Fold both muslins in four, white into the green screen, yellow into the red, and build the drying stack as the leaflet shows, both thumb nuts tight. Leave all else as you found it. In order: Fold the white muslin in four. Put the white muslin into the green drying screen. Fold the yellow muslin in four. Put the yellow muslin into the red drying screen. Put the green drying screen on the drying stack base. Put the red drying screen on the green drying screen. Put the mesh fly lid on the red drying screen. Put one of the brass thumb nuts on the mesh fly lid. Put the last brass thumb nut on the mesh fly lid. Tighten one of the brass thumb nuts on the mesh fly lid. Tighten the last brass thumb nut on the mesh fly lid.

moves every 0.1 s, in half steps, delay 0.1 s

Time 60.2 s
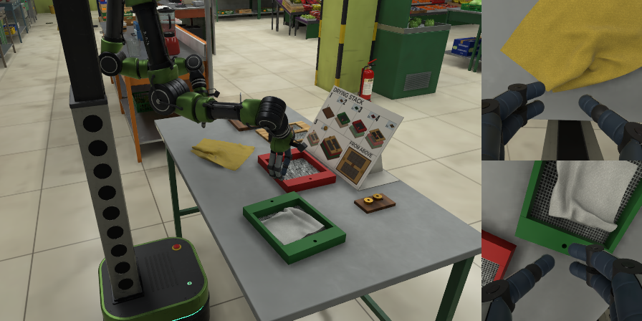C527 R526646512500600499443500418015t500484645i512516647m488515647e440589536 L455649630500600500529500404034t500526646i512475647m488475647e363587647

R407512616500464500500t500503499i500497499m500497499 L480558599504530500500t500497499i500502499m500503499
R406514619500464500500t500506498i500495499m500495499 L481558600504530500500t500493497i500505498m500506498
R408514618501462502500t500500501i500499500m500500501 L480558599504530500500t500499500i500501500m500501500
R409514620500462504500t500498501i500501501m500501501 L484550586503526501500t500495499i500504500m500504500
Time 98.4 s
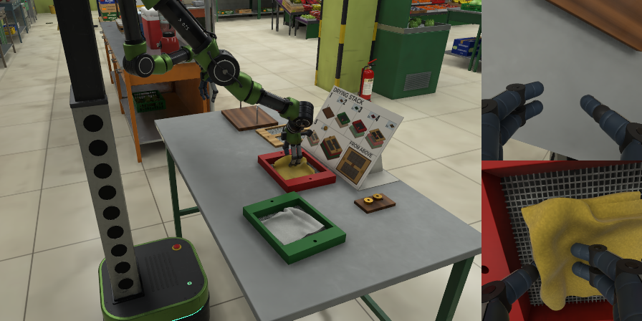C527 R546675586500600500536500407022t500480646i512519646m488519646e481572555 L458645701500600500565500424040t500529646i512472646m488472646e389590649

R487484521
R486476524
R486468528
R483464531
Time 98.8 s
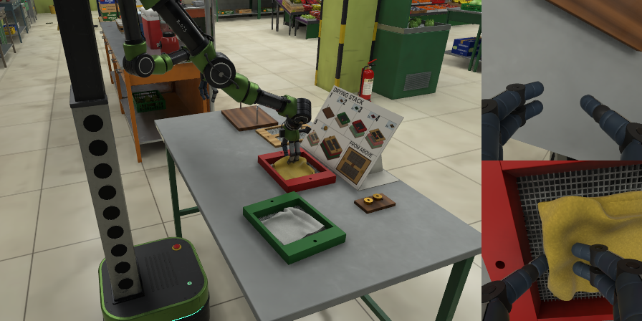C527 R544672589500600500536500407023t500480646i512519646m488519647e478574555 L458645701500600500565500424040t500529646i512472646m488472646e389590649

R486464533
R488474523
R493484514
hold
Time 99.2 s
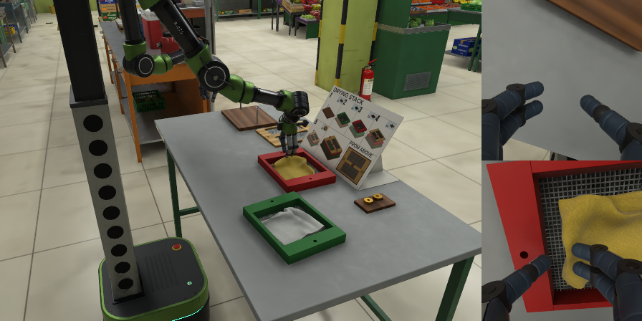C527 R543667594500600500536500407023t500480646i512519646m488519647e473577556 L458645701500600500565500424040t500529646i512472646m488472646e389590649

hold
hold
hold
R498474495 L517496479503498501500t500508500i500491500m500491500
R498448486 L539494459t500509500
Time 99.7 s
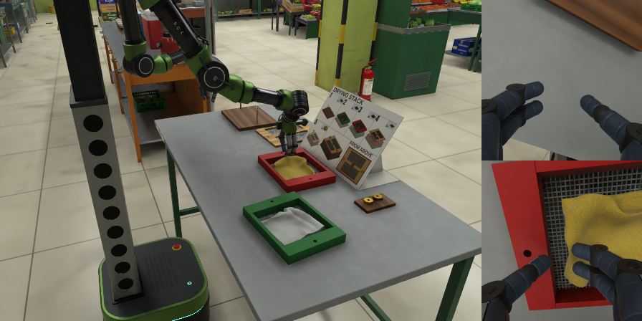C527 R542667594500600500536500407023t500480646i512519646m488519647e472577556 L458645701500600500565500424040t500529646i512472646m488472646e389590649

R497424460503506497500 L566492431504494500500
R495412434506512493500 L586488413506492499500
R493408411507518490500 L598486401508490499500
R492406398508520488500 L602486395509490500500
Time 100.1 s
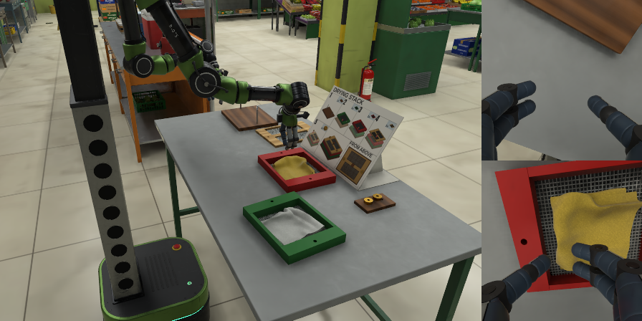C527 R542654586503600502532501405023t500480646i512519646m488519647e463582551 L471644689499600503568503427057t500538646i512464646m488464646e390590649

R490406395508520488500 L606486394508490499500
R490406395506520489500 L606486394508490499500
R491408397506520489500 L606486394508490499500
R493408396506520489500 L606486394508490499500
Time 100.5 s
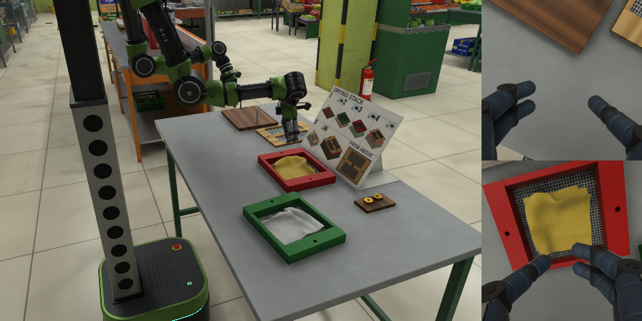C527 R541640570510599506521503402023t500480646i512519646m488519647e453586545 L487642673498600508572507431057t500538646i512463646m488464646e395590650

R492408394506520489500 L606486394508492499500
R492408394508520488500 L606486394508492499500
R492408394508520488500 L606484394508492499500
R491410397506520489500 L604484394508490499500
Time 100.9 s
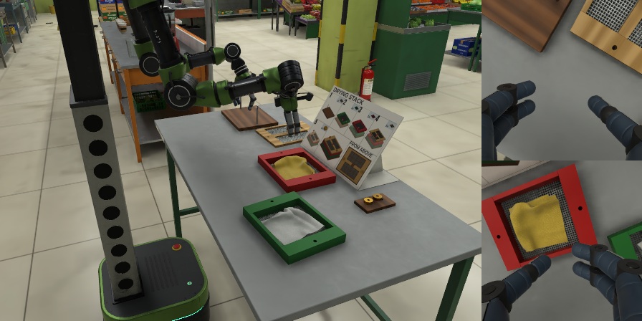C527 R541625554518598508511507401023t500480646i512519646m488519647e448587541 L504640657497599513575511435057t500538646i512463646m488464646e407588649

R492418407504516489500 L604484394508490499500
R493432424503514492500 L604486394508490499500
R494454452 L604486394508490499500
R496474476501506497500 L604486394508490499500
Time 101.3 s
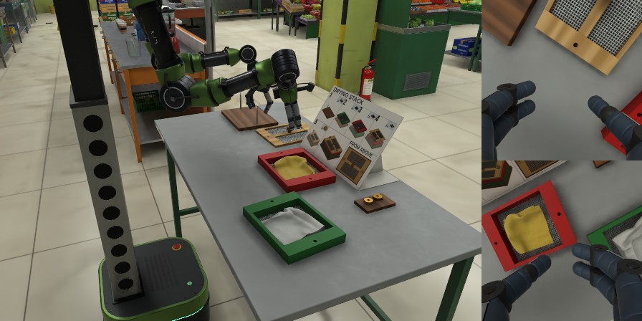C527 R540614541523597509503509400023t500480646i512519646m488519647e448587538 L521638640496598518579514440057t500538646i512463646m488464646e423583645

L604484394508490499500
L601484398508492499500
L591484409508492499500
L573486424
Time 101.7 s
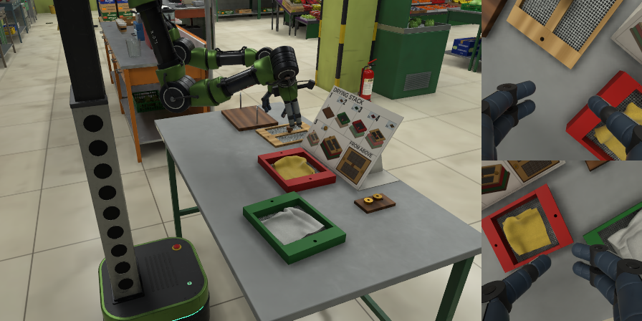C527 R540613540524597509502509400023t500480646i512519646m488519647e448587538 L535637626495597522581517444057t500538646i512463646m488463646e436576639

L545490449
L523494472501498497500
R496498502
L500496500
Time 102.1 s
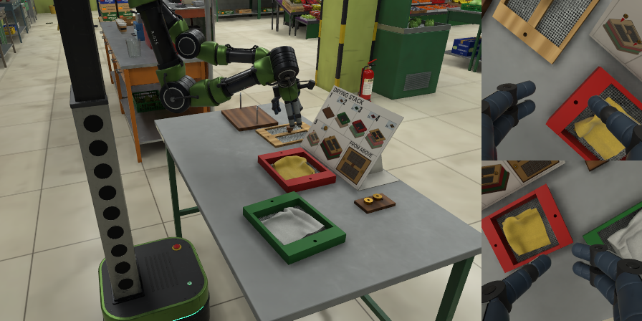C527 R540613540524597509502509400023t500480646i512519646m488519647e448588538 L544635618495597524582518446057t500538646i512463646m488463646e448567633

hold
hold
hold
hold
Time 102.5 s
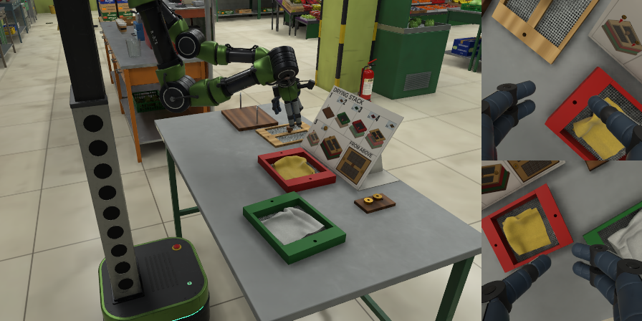C527 R540613540524597509502509400023t500480646i512519646m488519647e448587538 L544635618495597524583517446057t500538646i512463646m488463646e448567633

L496498502
hold
hold
B500498498
B500492492
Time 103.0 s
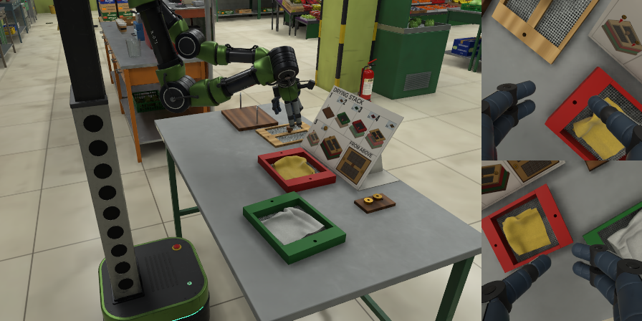C527 R540613540524597509502509400023t500480646i512519646m488519647e448587538 L544635618495597524583517446057t500538646i512463646m488463646e447567633

B500483484
L498498496 B500473475
B500465467
R501502488502500499500 B500458460
